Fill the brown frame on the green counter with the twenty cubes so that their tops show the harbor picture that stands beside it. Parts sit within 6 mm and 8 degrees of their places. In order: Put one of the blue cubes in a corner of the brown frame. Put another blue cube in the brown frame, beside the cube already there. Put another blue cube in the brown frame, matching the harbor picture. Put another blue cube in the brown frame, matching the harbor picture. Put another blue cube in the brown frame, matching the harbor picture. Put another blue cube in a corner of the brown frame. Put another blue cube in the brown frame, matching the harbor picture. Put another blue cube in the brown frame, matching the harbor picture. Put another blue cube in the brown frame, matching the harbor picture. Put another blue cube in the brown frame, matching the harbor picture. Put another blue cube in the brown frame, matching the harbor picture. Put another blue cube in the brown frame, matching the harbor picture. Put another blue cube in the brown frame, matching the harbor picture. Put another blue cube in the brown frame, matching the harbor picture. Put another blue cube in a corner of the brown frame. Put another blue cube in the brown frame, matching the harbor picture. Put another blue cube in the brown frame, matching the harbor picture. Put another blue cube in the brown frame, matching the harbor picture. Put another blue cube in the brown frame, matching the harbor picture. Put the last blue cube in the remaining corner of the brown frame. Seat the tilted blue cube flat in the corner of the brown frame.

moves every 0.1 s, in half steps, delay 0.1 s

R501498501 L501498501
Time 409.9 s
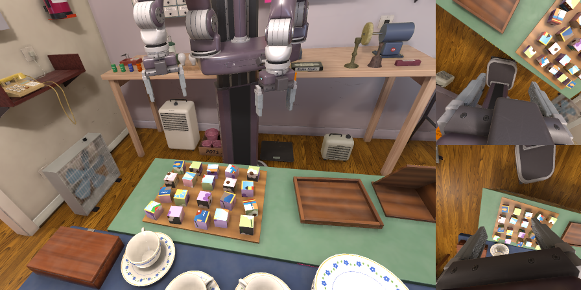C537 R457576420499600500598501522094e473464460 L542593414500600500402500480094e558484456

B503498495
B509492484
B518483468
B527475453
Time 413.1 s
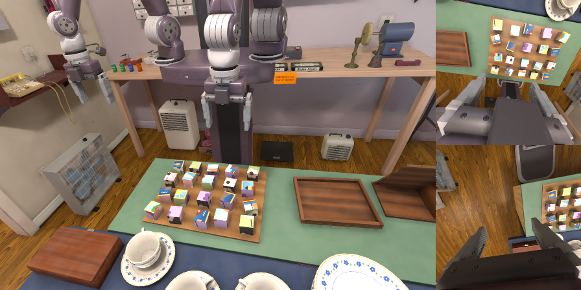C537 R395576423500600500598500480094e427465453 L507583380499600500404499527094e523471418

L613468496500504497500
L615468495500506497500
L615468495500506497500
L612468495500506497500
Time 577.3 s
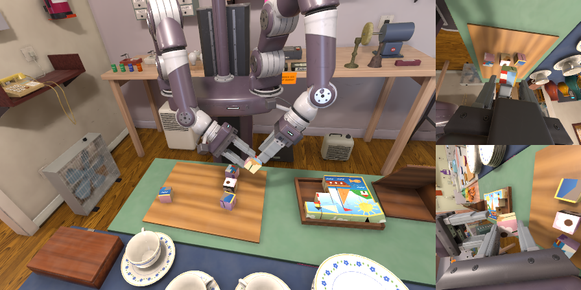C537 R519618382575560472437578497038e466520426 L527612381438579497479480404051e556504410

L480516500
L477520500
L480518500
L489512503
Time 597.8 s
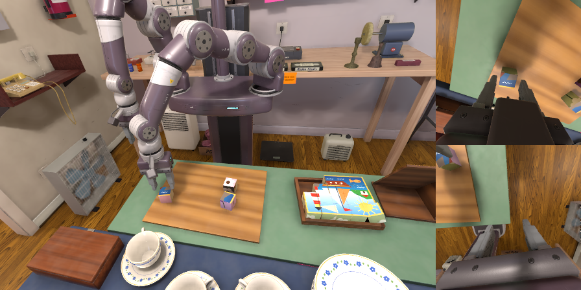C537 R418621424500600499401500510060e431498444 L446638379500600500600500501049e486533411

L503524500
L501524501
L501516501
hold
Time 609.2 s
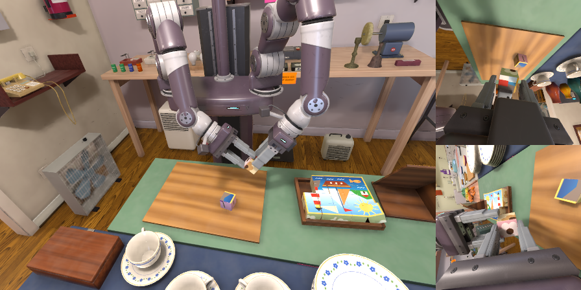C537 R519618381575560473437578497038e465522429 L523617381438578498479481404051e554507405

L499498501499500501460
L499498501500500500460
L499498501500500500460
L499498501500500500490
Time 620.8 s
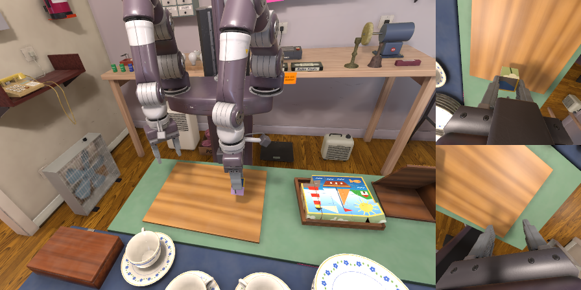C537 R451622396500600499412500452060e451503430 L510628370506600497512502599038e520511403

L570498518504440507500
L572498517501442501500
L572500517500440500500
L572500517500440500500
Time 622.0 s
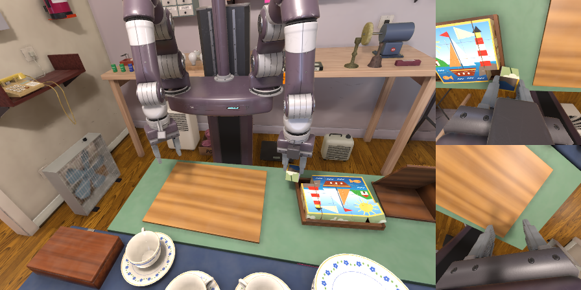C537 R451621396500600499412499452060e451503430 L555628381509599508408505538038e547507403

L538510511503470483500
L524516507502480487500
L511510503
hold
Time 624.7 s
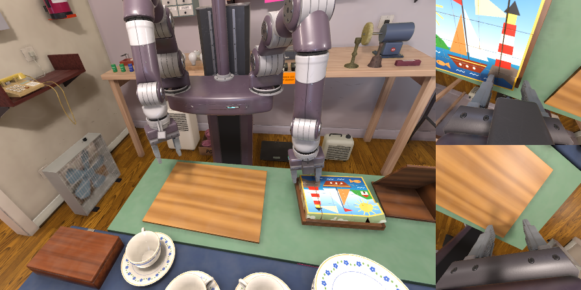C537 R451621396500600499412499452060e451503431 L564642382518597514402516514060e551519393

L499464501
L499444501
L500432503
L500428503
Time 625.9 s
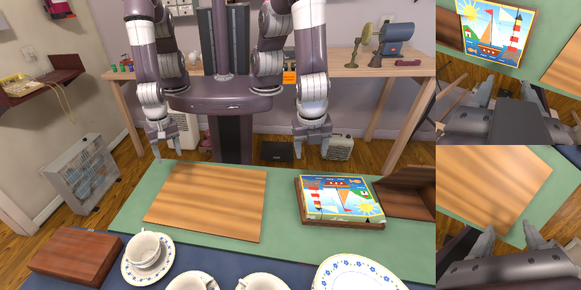C537 R451621396500600499412499452060e451503431 L564615382518597514402516514060e549500410

hold
L510504490501514499500
L522510479500528497500
L532514469501540496500
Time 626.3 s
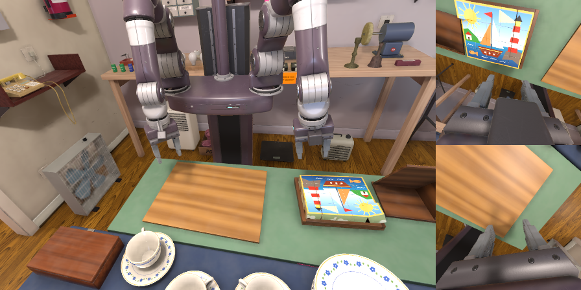C537 R451621396500600499412499452060e451503431 L566615381519597514404516521060e549500409

L536516465503546494500
L539518460504552493500
L542520457507556493500
L545520454509558492500
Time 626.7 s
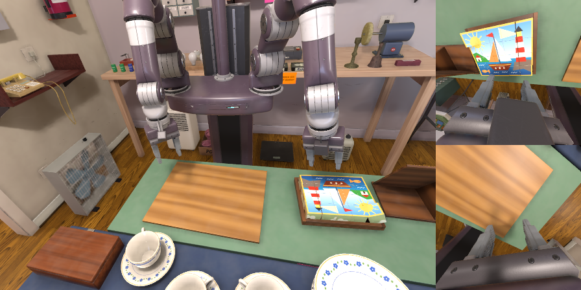C537 R451621396500600499412499452060e451503431 L574619373527596509417518553060e552505404

L545520454509558489492
L545520454510558487500
L545518454510558487500
L545518454512556486500
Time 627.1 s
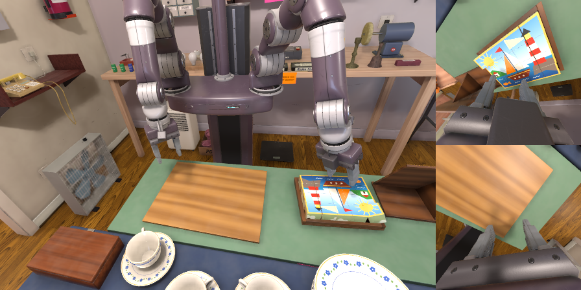C537 R451621396500600499412499452060e451503431 L583624363536593503448517583052e555511398

L545518454514554486500
L543520455514554486500
L543520458514552486500
L539522465514548486500
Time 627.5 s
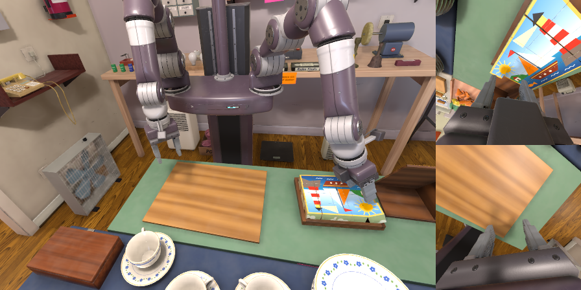C537 R451621396500600499412499452060e451503431 L594630352545589497490509599052e559521392

L533522471514542486500
L524522482509530489500
L519518490506520492500
L510510496
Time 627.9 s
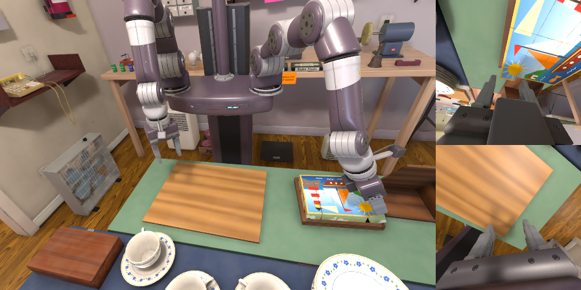C537 R452621396500600499412499452060e451503431 L599634348550587493512501599052e560526389

L503502500
hold
hold
hold
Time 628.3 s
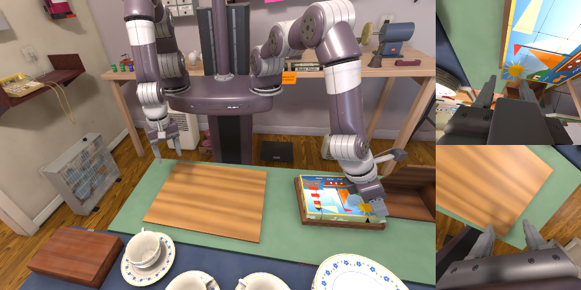C537 R452621396500600499412499452060e451503431 L600635347551586493514500599052e561528388

hold
L499496501
hold
hold
L497498503
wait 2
L503504500499502496500
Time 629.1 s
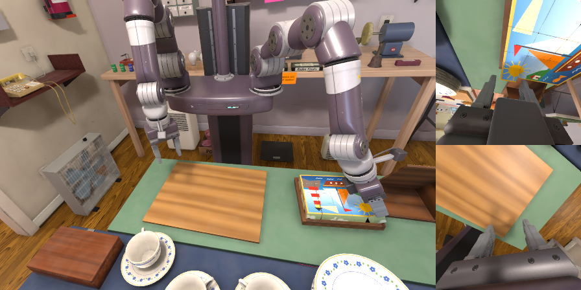C537 R452621396500600499412499452060e451503431 L600635347551586493514500599052e561528388

L509514497499502493500
L513520499
L513520502
L508510503
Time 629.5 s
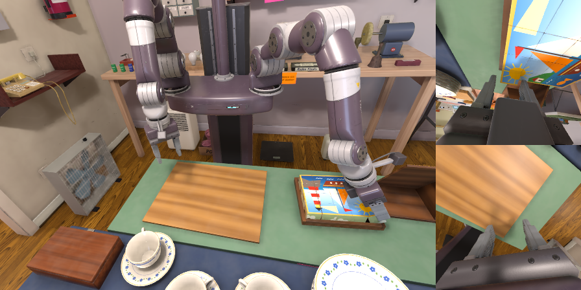C537 R452621396500600499412499452060e451503431 L602639347553584492515500599052e562532387

L501502501
hold
L499496501500500500460
L499496501500500500460
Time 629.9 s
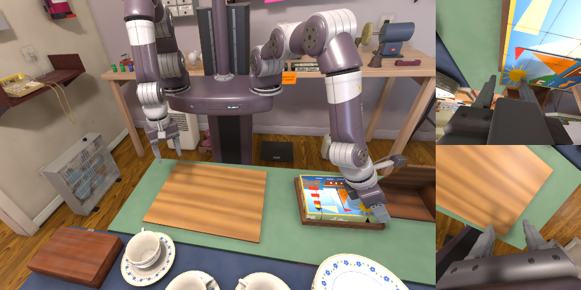C537 R452621396500600499412499452060e451503431 L603640347553584492515500599052e562532386

L500498503500500500460
L499498501499500499490
L500498503499500499490
L500498503500500500490
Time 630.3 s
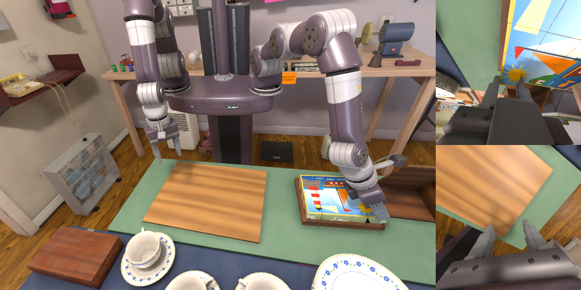C537 R452621396500600499412499452060e451503431 L603640347553584492515500599038e562532386

hold
L499498501
hold
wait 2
L500498503501500510500
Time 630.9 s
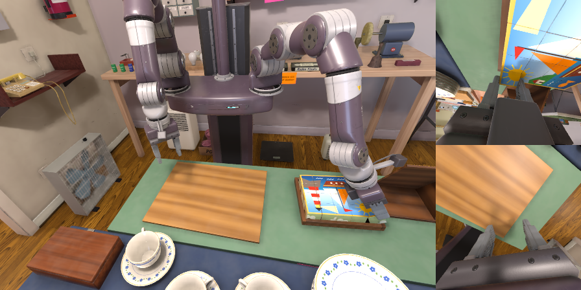C537 R452621396500600499412499452060e451503431 L603640347553584492515500599038e562532386

L500496503504500518500
L501494501508498526500
L500494500512498530500
L500494500516498531500
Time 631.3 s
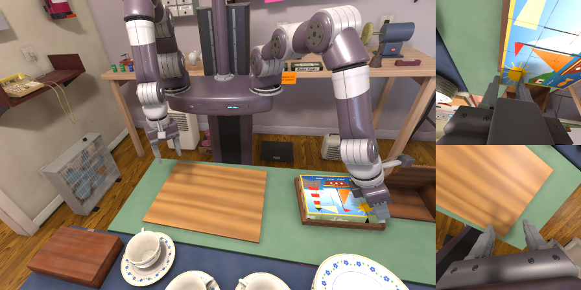C537 R452621396500600499412499452060e451503431 L603639347544590495515498599038e565531388

L499494499516500531500
L499494499516498531500
L496494499515498530500
L496496501508498520500
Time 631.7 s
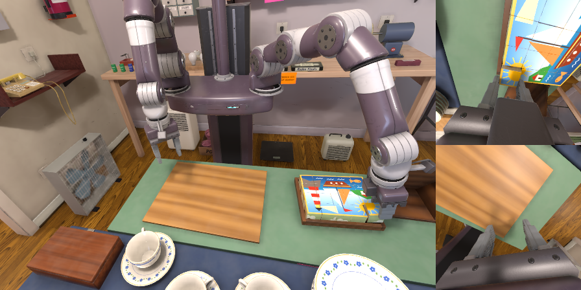C537 R452621396500600499412499452060e451503431 L603638346520598508514489598038e573536388

L496498504503500509500
hold
L497498506
hold
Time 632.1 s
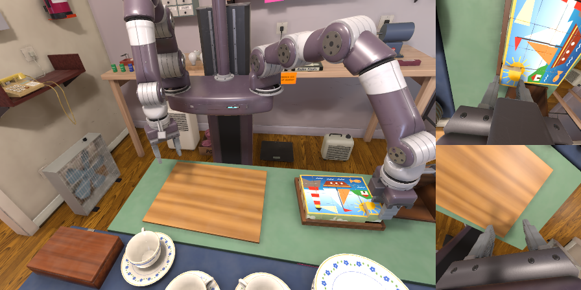C537 R452621396500600499412499452060e451503431 L603638346513599511515487598038e574537388

hold
L500502503
L500508503
L500512500
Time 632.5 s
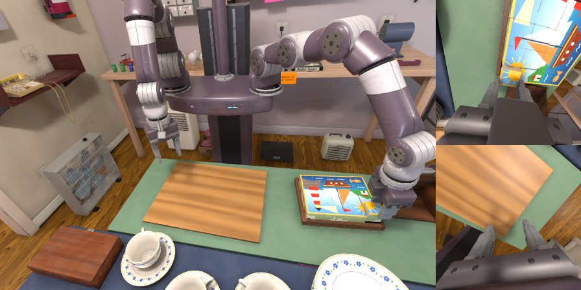C537 R452621396500600499412499452060e451503431 L603639346513599511515487598038e574537388

L500512500
L500508500
hold
hold
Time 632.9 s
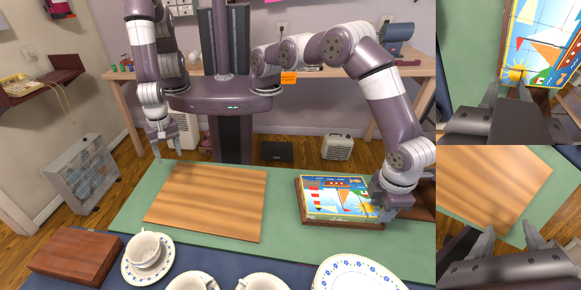C537 R452621396500600499412499452060e451503431 L603642346513599511515487598038e574539387

L499498501
hold
hold
L499496501500500500522
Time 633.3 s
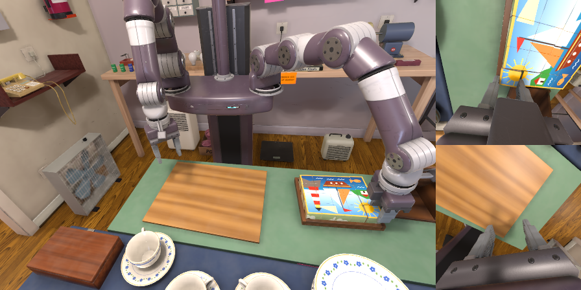C537 R452621396500600499412499452060e451503431 L603642346513599511515487598038e574539387

hold
hold
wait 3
L497494503
L491476503
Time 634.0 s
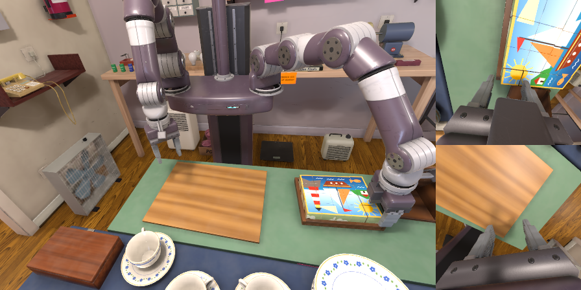C537 R452621396500600499412499452060e451503431 L603642346513599511515487598060e574540387

L484456504499500501500
L470440515496500501500
L456434529493500501500
R497498503500500500500 L447432551493500501500
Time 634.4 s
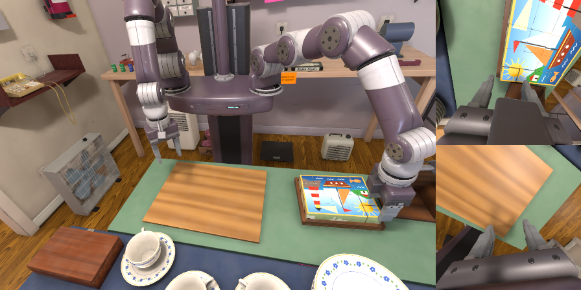C537 R452622396500600499412499452060e451503431 L600635347513599509515489598060e572532389

L446436568491500503500
R500498503 L451440573491500503500
L456448567493500501500
L464456557494500503500
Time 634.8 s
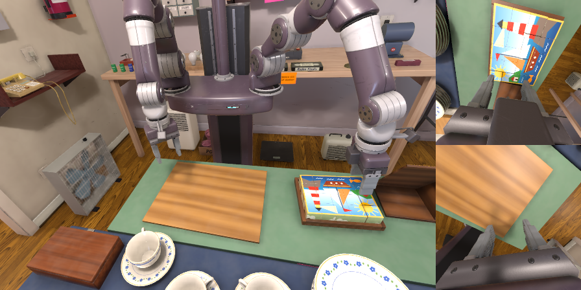C537 R451621396500600499412499452060e451503431 L589621359512599502515496599060e566512400

L468462550496500501500
L474468539497498503500
L480476531
L490486518
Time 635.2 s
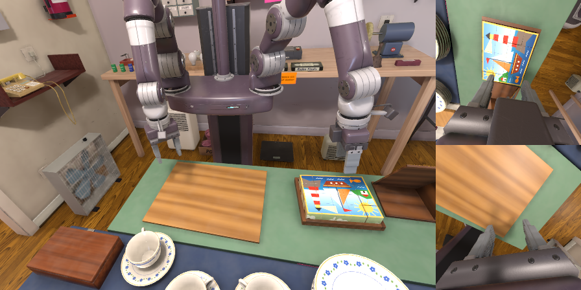C537 R452621396500600499412499452060e451503431 L582613369511599498515501599060e561501411

hold
L499498501500500500500
hold
hold
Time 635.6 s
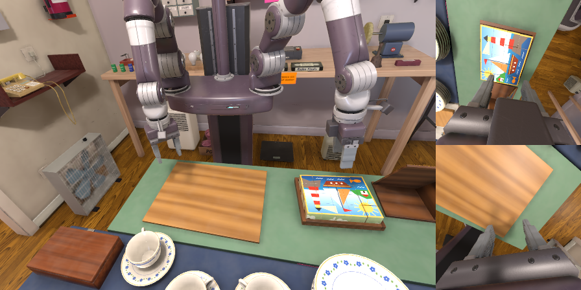C537 R452621396500600499412499452060e451503431 L582612371511599498515500599060e560500412

hold
hold
hold
hold
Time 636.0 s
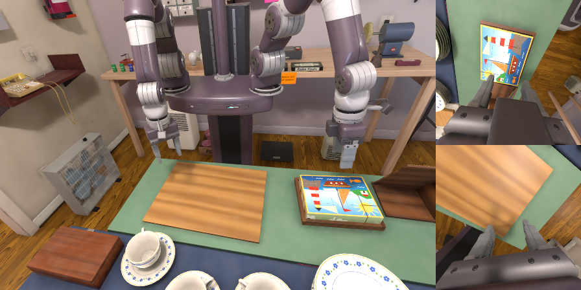C537 R452621396500600499412499452060e451503431 L582612371511599498515500599060e560500412

hold
hold
hold
hold
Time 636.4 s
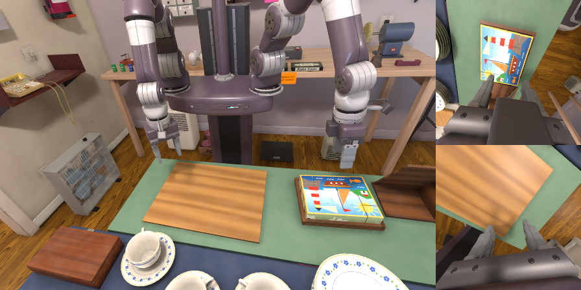C537 R452621396500600499412499452060e451503431 L582612371511599498515500599060e560500412

done
